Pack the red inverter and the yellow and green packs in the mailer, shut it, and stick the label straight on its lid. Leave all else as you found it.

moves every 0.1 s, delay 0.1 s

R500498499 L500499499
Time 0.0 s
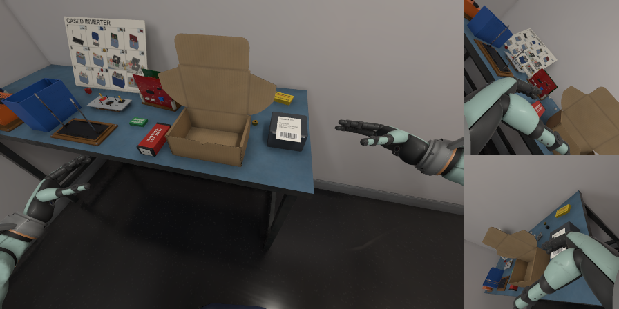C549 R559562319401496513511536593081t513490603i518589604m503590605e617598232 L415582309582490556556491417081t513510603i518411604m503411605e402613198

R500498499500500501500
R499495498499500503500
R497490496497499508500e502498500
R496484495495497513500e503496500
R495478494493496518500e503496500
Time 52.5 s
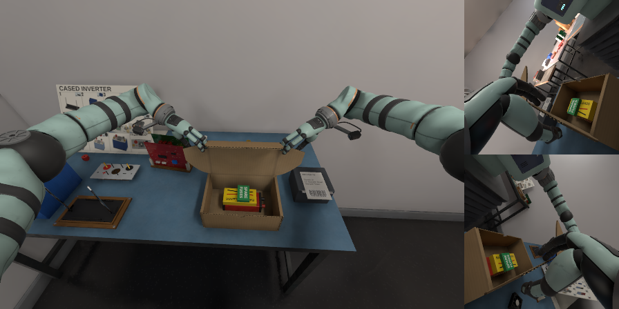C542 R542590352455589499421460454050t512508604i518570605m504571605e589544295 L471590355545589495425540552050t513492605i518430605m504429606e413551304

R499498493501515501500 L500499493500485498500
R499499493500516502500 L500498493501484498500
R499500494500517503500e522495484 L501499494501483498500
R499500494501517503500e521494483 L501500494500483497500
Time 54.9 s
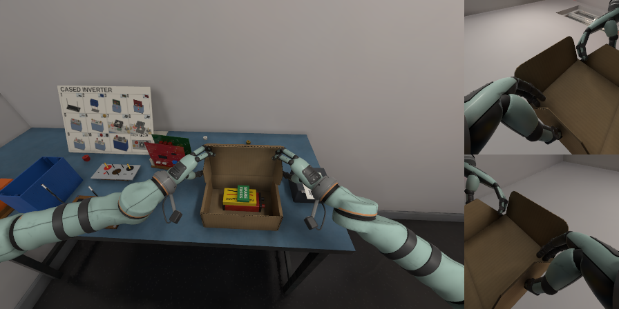C542 R532593340455552573461415536041t511513604i518565605m503568605e613600250 L481593342552552568457584468049t512493605i518430605m503431605e381579274

R505493494509498505500t502493500 L494493495508502494500t503498500
R519491494505499502500t503495500 L481491497505501497500e493508481
R526490497500499502500t503497500 L477490502500501499500e489495487
R528490501495498502500t503499500 L479490508494502499500e491490495
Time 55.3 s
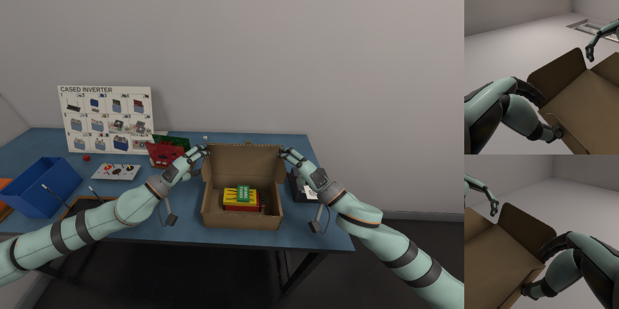C542 R536590338450541576465410526052t512505604i518570605m503571605e610606244 L476590341558541571463590477050t514492605i518430605m504430605e382590266

R522492505489496503500t502501500 L485492512489504498500e493485502
R514493507485494504500t500502500 L491493513485505498500t500499499
R509494508483494504500t499503500 L494494512483506498500t499500500
R506495507483494504500 L495495509483506497500t498501500
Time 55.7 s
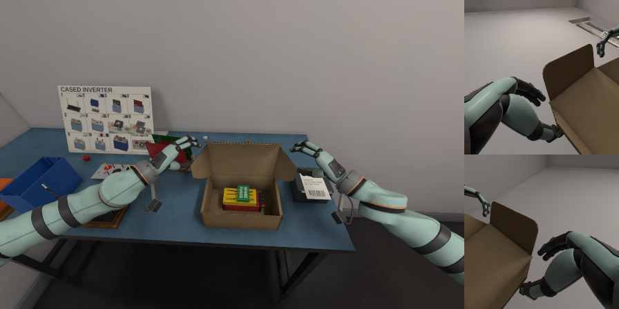C542 R544587340443551564467414539052t514506604i518570605m503571605e621592245 L471587346563552558463585463048t515491605i518430605m504430605e378582266

R503496507483494503500 L496495508483506498500
R502496508483495503500 L497496508482506498500
R502496509482495503500 L497497509482505498500
R502497510482494503500 L497497509483505498500
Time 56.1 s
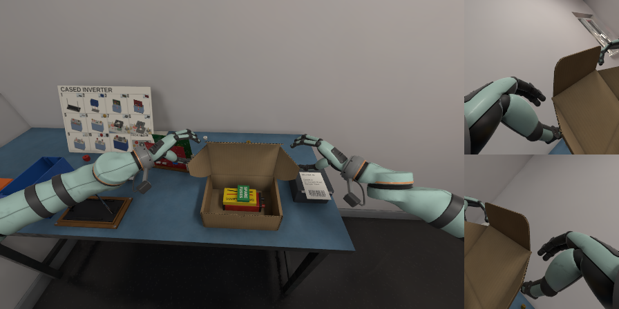C542 R545587344435562543468425558050t513508604i518570605m503571605e626573253 L469586350570562536462574445050t513492605i518430605m504430605e377574271

R502497510483494503500 L497497508483505498500
R501497510483495503500 L498498508482506499500
R500498510483495503500 L499498508483506499500
R500498511483495503500 L499498507484505498500
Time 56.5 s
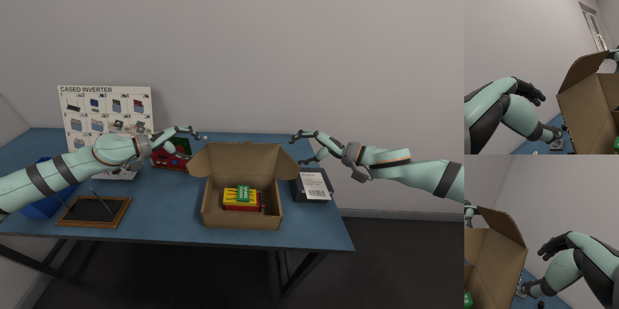C542 R545586348428566520466441573050t513508604i518570605m503571605e624553263 L469586353573567512458558430050t513492605i518430605m504430605e379567276

R500498509486496502500 L499498505486504499500
R500498506490497501500 L499498504490503500500
R500498503494498500500 L499498502494501500500
L500498499498500500500
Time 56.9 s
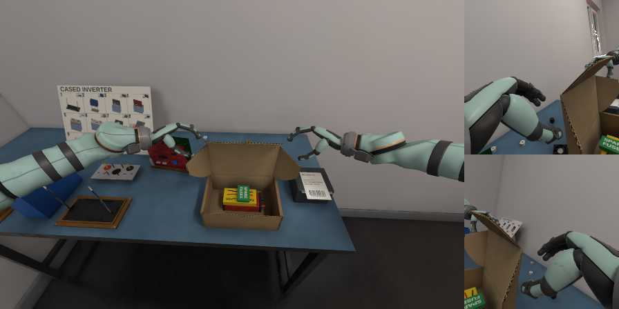C542 R546586351425566503463454581050t513508604i518570605m503571605e619544270 L468586355575566495455545423050t513492605i518430605m504430605e382564281

hold
hold
R495508493502500500500t500498500i500503500m500503500 L503508493502500500500t500503500i500496500m500496500
R489517488503501501500t500492500i500508500m500508500 L508516487503500499500t500508500i500491500m500491500
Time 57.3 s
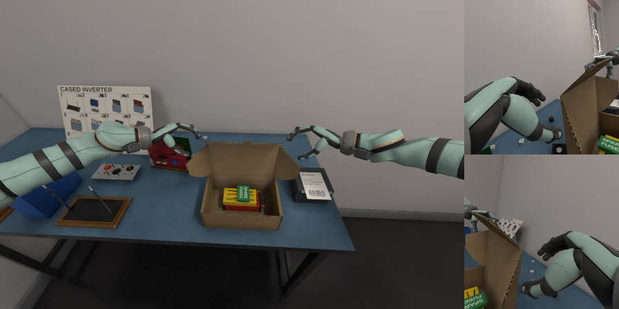C542 R545586351425566503463455581050t513508604i518571605m503571605e619543271 L468586355575566495455545423050t513492605i518430605m504430605e382564281

R480512490t500491500i500509500m500508500 L518511489t500508500i500491500m500491500
R473503495501500500500i500506500m500506500 L526503493501500500500t500506500
R472499496501500500500t500496500 L527499494502500500500t500504499
R476499495502500500500 L524499493503500500500
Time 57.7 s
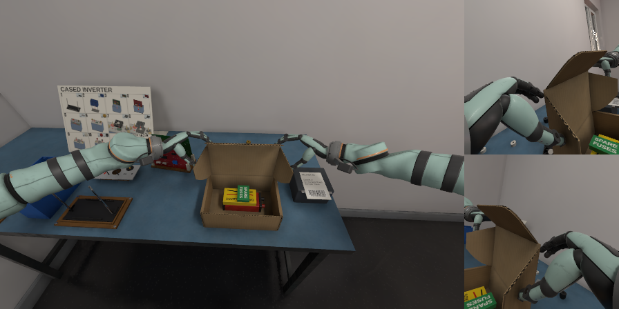C542 R536591348425566505464453580068t512499604i518579605m503579605e618549272 L477591351575566497455547424067t512501605i518421606m504421605e384567282

R484500491504500500500 L514499489504500500500
R493501488506500500500t501500500 L505500486506500500500t501500500
R498501486507500500500t502501500 L501501485507500499500t501499501
R499501485507500500500 L500501485507500499500t502499501
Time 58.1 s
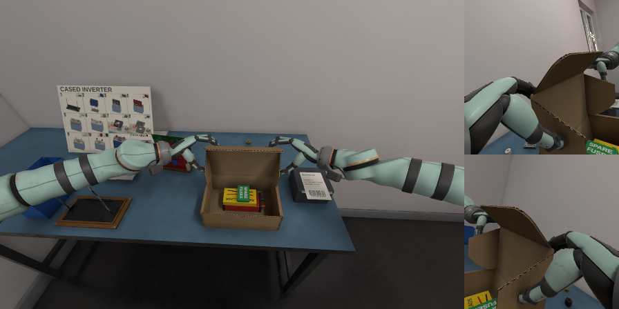C542 R530592344425566509463448577069t511497604i518579605m503579605e618554272 L482592347575566501455553428070t511503604i518420606m504420605e384566283

R499502485508500500500 L500502486507500500500t503499501
R499503487508500500500t503501501 L500503487508500500500t503499501
R499503488508500500500 L500503488508500499500t504499500
R499504488509500500500t503502501 L500503488508500499500t503499500m500501500
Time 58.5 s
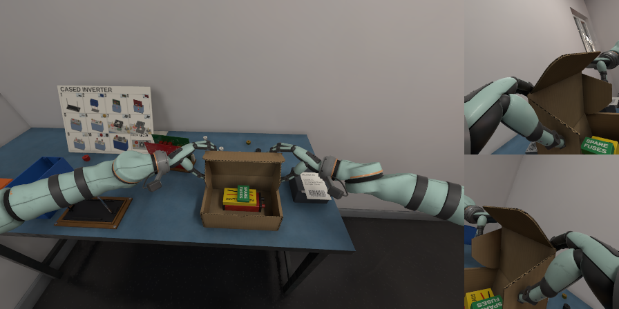C542 R530593339426565517463439570069t512498604i518580605m503579605e621563266 L482593342575565509455561435069t511502605i518420605m504420605e382570278

R499506486509500500500 L499505486508500499500t502495500i500503500m500502500
R499507483507500500500t502500500 L499507483507500499500t501491501i500506501m500504500
R498509480505500500500t501504501i500496501m500498500 L500510481505500499500t501493501i500505501m500503500
R498512479503500500500t501509501i500493501m500497500 L500511479503500500500i500505500m500503500
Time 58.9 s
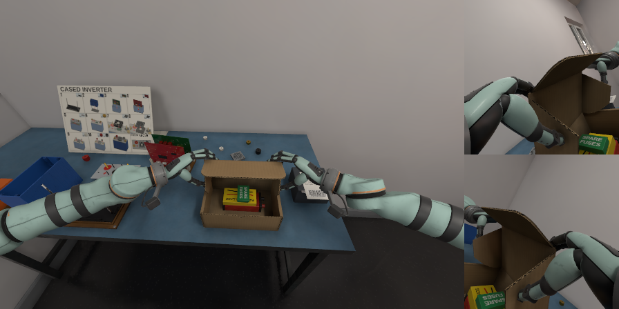C542 R530597332427563525462431562069t512499605i518581605m503579605e623575258 L481597335576563517456569442062t511497605i518421606m504424605e380580271

R498513479i500493501 L499512479502501500500t501499500i500504500m500501500
R498511481501500501500t501508501i500493501m500498500 L498511481t501501500i500502500
R499507488t501503500i500496500 L491500492500499500500
L484488502498498501500
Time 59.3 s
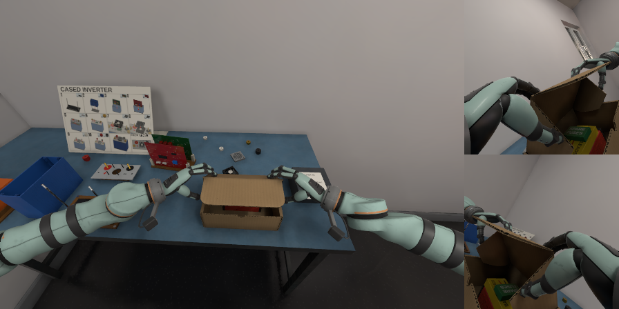C542 R529602325426562527463430561059t511505606i518577606m503576605e624581252 L479601329576563518456570443061t512498605i517423606m504425605e378584265

Rt501498500i500498500 L483479505495496503500t501503499i500497499m500496500
Rt501497500 L488475502493494506500
Ri500499500m500501500 L495477498492492507500i500497500
Rt501497499 L500481497490490506500
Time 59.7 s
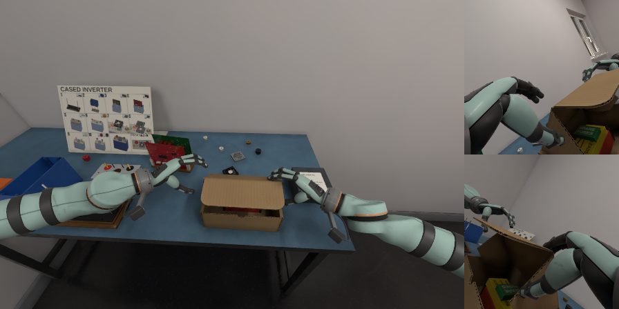C542 R529602325426562526463430561061t512503605i517577606m503576605e624581252 L475593330571568518456562435066t512500604i517421605m504421605e374566268

Ri501500500 L505483497489490506500
L509485497489490507500
Rt501499500 L512487497489491507500
Rt501499500 L514489497488492506500
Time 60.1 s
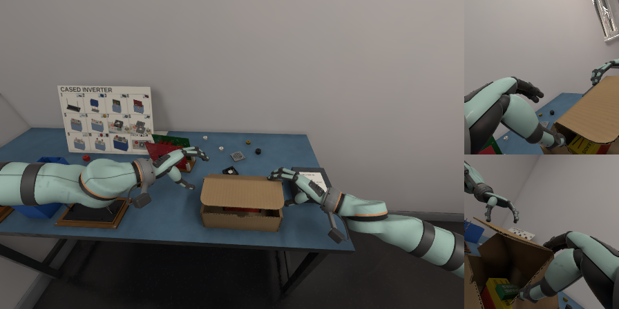C542 R529602325426562526463430561064t512501605i518578606m503577605e624581252 L477587329562577517463547420067t512501604i517420606m504421605e378539275

Ri499500500m500501500 L516489497488492505500e524467517
L519489498488492505500e528467518
L521491498487492504500e532469518
Ri501500500 L523493497486491504500
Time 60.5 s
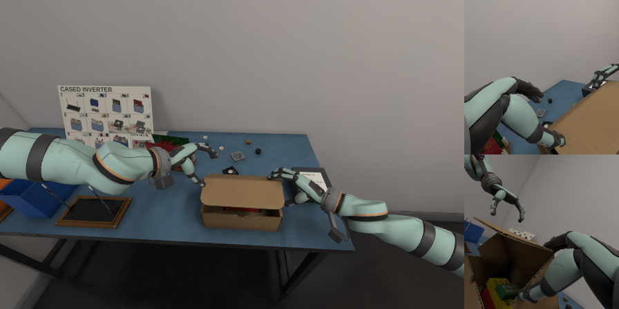C542 R529602325426562526463430561066t512500605i517579605m503578605e624581252 L484583328554584508471528409067t512501604i517420606m504421605e388525282

L525497496486490503500
L526500495487490503500
L525504494487491502500
L525508492488491501500
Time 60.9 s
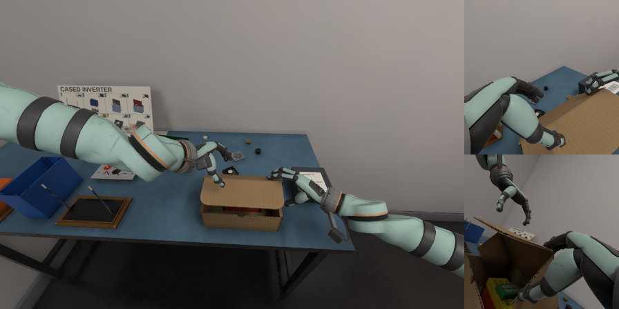C542 R529602325426562526463430561066t512500605i518579605m503578605e624581252 L495583326550587498484507402067t512501604i517420606m504421605e403514289

L521511493490493501500
L516513495492495500500e525499511
L508509496496497500500e516502507
L502503498499499500500
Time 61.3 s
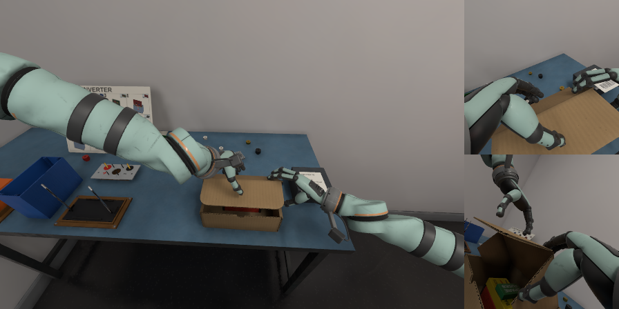C542 R529602325426562526463430561066t512500605i518579605m503578605e623581252 L504589324550586490494492400067t512501604i517420606m504421605e417511295

hold
hold
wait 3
L498498499
hold
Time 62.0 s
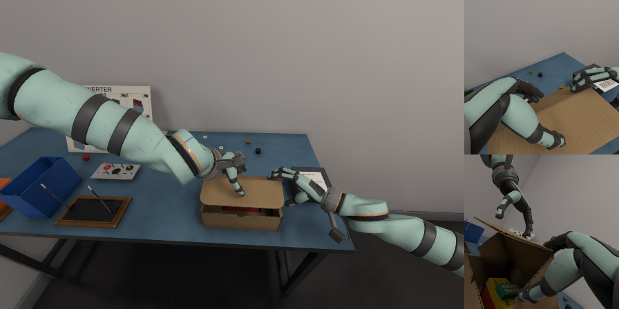C542 R529602325426562526463430561066t512499605i518579605m503578605e624581252 L504589324550586490494492401067t512501604i517420606m504421605e418512296

hold
hold
L500508498502501500500
L500516498504502500500
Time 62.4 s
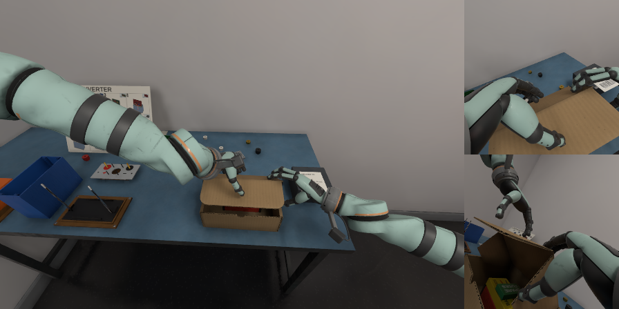C542 R529602325426562526463430561066t512499605i518579605m503578605e624581252 L504589324550586490494492400067t512501604i517420606m504421605e418512296

L499513498508502499500
R500498500 L499506498512500499500e495522509
R509494501 L499503497514499499500e495526509
R520490504499502501500m500502500 L500504498515499498500t500500501
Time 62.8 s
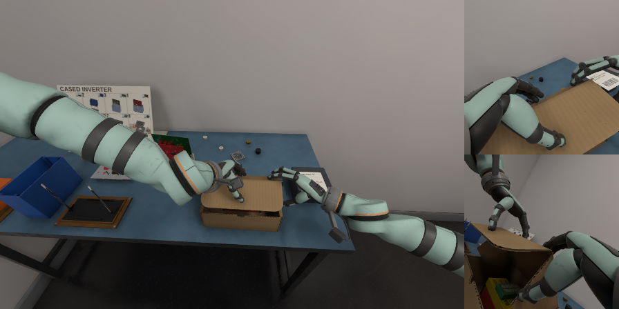C542 R530601325426562526463430561067t512499604i518579605m503578605e624581252 L504594324550587502492506400068t513501604i517420606m504421605e417520300

R526491509498506503500 L500508503515500498500e493540510
R529494512498511505500i500501500 L500512508513500499500e491544509
R528503511497514507500 L500520515505499499500e493540506
R527513508497516508500 L501524519498500500500e494535503
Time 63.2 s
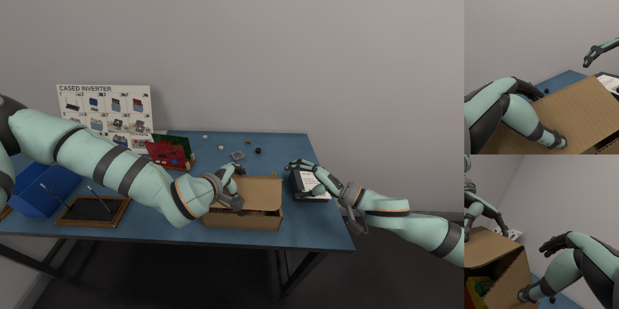C542 R542599330426559533474430567067t513499605i518579605m503580605e627578246 L505599326551584518493525403069t513502605i517420606m504421605e414535303

R531523501498517508500 L500519511500500500500e493535500
R535530492498517509500 L499513500506500499500e493536499
R537531484499517509500 L499508495509500499500t498497500e493535497
R535529482500516508500 L499506494510500499500e494535496
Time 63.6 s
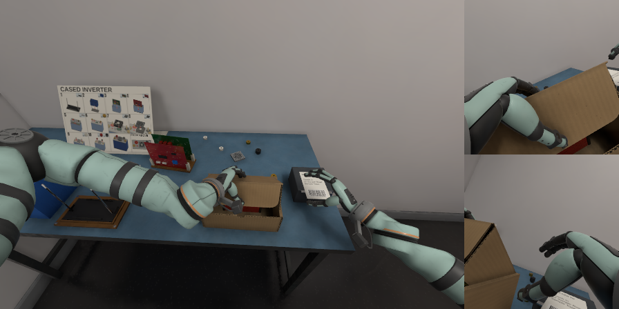C542 R557610329429551548501432573068t513499605i518580605m503580605e623594231 L505607330551583521493528404070t514503605i517420606m504420605e411550304

R525526493500512505500 L499506494509500499500m499501501e496530495
R514524504500507503500 L499508495508500499500e498527496
R506514506 L499508496508500499500t497497500e498524495
R501504502 L498508495506500499500m500504500e498522494
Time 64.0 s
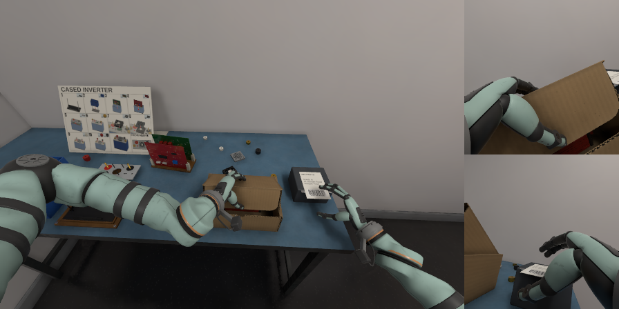C542 R567621328433546559516432572068t513499605i518580605m503580605e615604218 L505610329552579531493540409070t514502605i517420606m503418605e409563303

L499505494501500500500
L499505493497500500500
L499503495497500500500m499506501
L499501497498500500500m499508501
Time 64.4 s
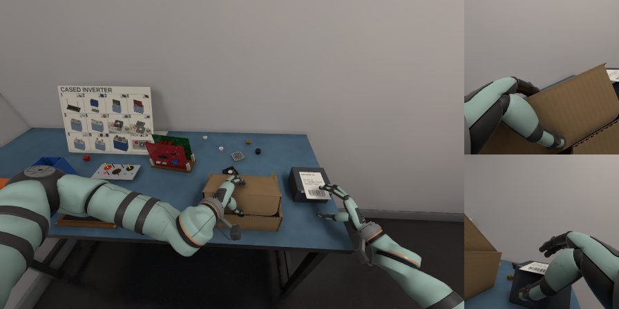C542 R567621329433546559516432572068t513499605i518580605m503580605e614605218 L505612327552579532493541409072t512502604i518419605m504416605e409569301

Lt499496500
Li500502500m499510500
Lt500496500m499511500
hold
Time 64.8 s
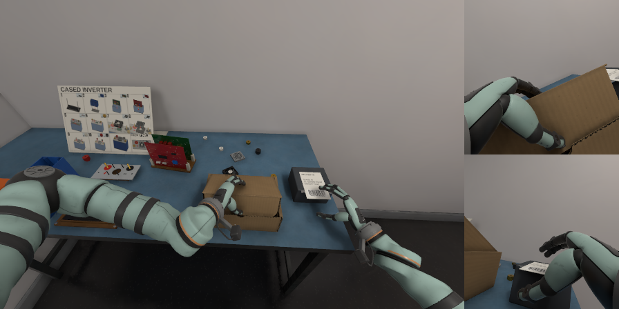C542 R567621328433546559516432572068t513499605i518580605m503580605e614605218 L505612327552579532494541409071t511502604i518420605m503417605e409569301

Lt500495501m500512500
R499497500 Lt501495501
Lm500513500
R499498499
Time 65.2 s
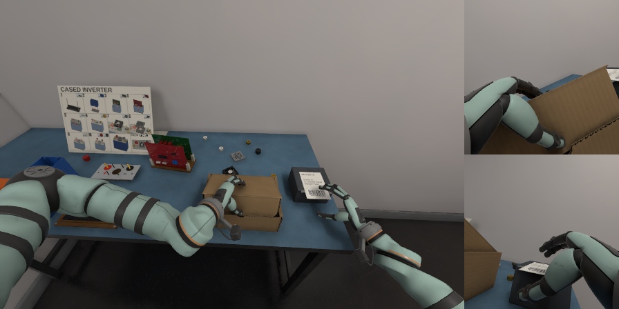C542 R567621329433546559516432572068t513499605i518580605m503580605e614605218 L505612327552579532493541409070t512502604i518421605m504417605e409569301

Lm499513500
Lm499514500
Rt500505500i500495500m500495500 L499500493500500500500t501494501i500499500m499514499
Rt500511500i500489500m500489500 L498502484501500500500e497518494
Rt500512500i500489500m500488500 L498503480500500500500t501495501m500513499e496523491
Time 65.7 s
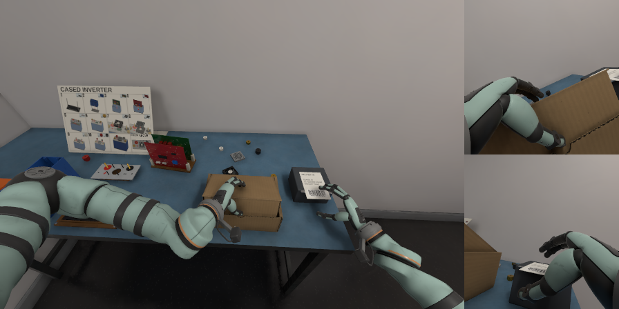C542 R567621328433546559516432572063t513502605i518577606m503577605e614605218 L504612325552579532493542409066t512500605i518420605m503422605e409569301

Rt500511500i500489500m500488500 L498503483497500500500t501501500e498513494
Rt500502500i500497500m500499500 L498503487495500500500t500504500m500505500e499504498
Rt500504500i500497500m500498500 L499503490494500500500t500504499i500501500m500503500
Rt500500499i500498500m500497500 L499502493493500500500m500501500
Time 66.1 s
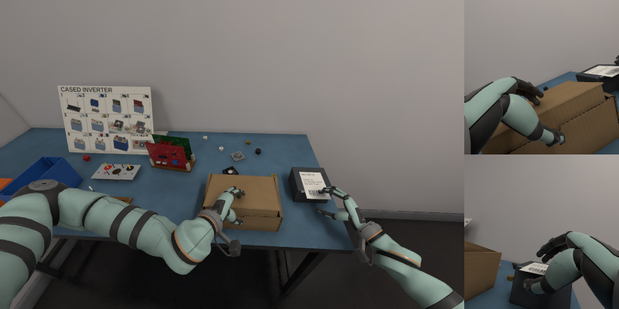C542 R567621329434546559516432572042t513512605i518566606m503567605e614605218 L504614319552580529493538408063t513499605i518420605m503428605e408576298

Rt500504500i500495500m500495500 L499502494493500500500m500499500
Rt500504500m500495500 L499503494494500501500m500499500
Rt500505500m500499500 L499504494494500501500m500498500
Rt500501500m500499500 L499506495496500500500
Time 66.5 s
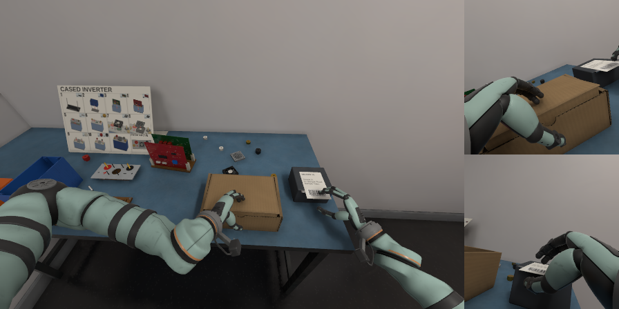C542 R567621329434546559516432572034t513515604i518562606m503562605e614605218 L504616316551583521493529404066t513501604i518421605m504424605e407575298

Rt500502500i500498500m500498500 L499508497m500499500
Rt500501500i499500500m500499500 L500506499m499499501e501501500
Rt500501500 L500503499
Ri500501500 L499497499m499499501
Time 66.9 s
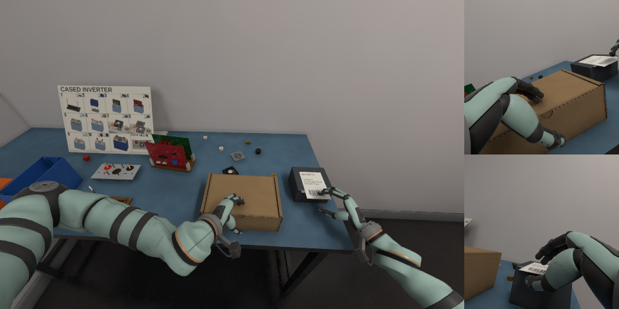C542 R567621329434546559516432572031t513517604i518561606m503561605e615605218 L504619315552583519493527404067t513501604i518421605m504422605e407577298

L499491499
L500486500m500499500
L500484499
L499486499
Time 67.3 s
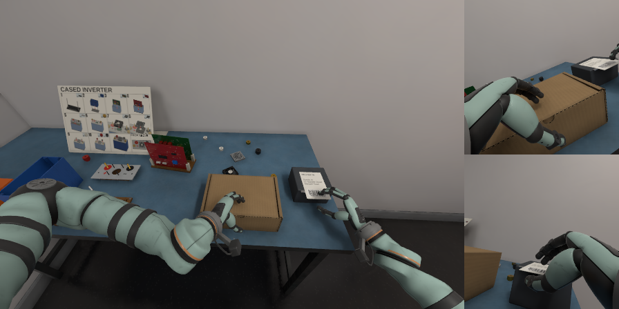C542 R567621329433546559516432572031t513518604i518562606m503561605e614605218 L504615315551584519493526404067t513501604i518421605m503421606e407575298

L499492499
hold
hold
hold
R500501509 L499499499
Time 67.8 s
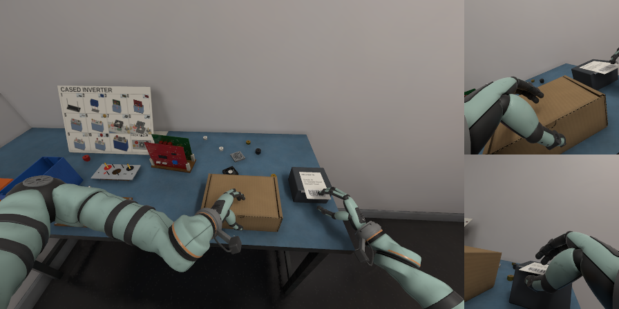C542 R567621329434546559516432572031t513518604i518562606m503561605e614605218 L504613315551584519493526404067t513501604i518421605m503421606e407574299

R502504519
R502504521
R501503517
R500501509
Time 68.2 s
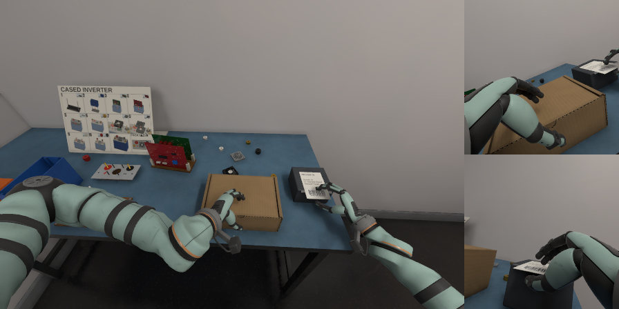C542 R568623335433546559516432572031t513518604i518562606m503561605e614606225 L504613315551584519493526404067t513501604i518421605m503421606e407574299

hold
hold
hold
R499497500t500503500i500496500m500497500 L497496505499502499500t500496500i500503500m500502499e495488501
